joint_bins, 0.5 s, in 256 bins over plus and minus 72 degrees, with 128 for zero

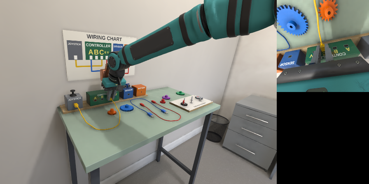R joints -21 13 99 -6 45 14, 806 265 50, 38 6 -92, -17 98 0, 14. Camera 129 471 328, 83 -46 -32, -46 -88 7

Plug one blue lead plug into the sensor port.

128 128 128 129 127 127 62
